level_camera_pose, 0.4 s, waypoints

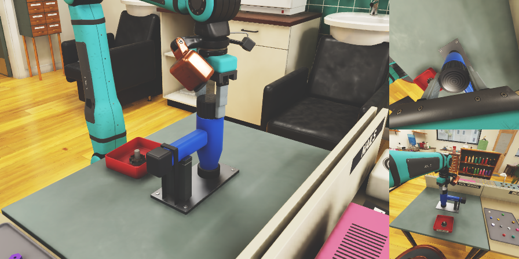R 36 298 754, 0 100 0, 58 0 -81, 58. Camera 477, 0 42 91, 100 -1 0
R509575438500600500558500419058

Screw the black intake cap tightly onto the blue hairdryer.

R509575438500600500494500400048
